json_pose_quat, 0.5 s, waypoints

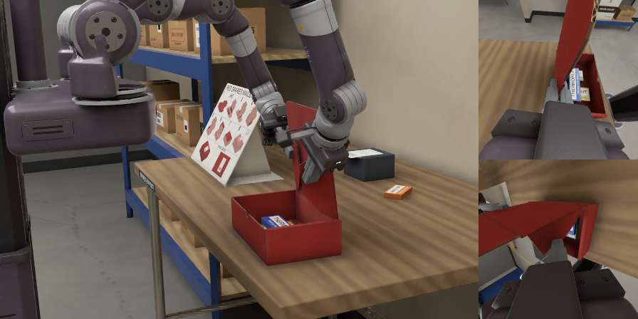R 453 -107 178, 3 65 -76, 15 -75 -64, 0. L 510 110 182, -1 -85 -53, -99 7 -9, 7. Base. Camera -56 -1198 494, 30 93 -23, 95 -32 -3
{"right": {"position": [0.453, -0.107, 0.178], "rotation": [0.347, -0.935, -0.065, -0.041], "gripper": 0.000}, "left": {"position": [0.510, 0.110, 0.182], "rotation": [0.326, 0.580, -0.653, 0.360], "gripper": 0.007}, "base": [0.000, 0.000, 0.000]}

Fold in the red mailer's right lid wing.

{"right": {"position": [0.410, -0.107, 0.136], "rotation": [0.346, -0.935, -0.068, -0.039]}, "left": {"position": [0.461, 0.111, 0.160], "rotation": [0.154, 0.469, -0.710, 0.503], "gripper": 0.005}}
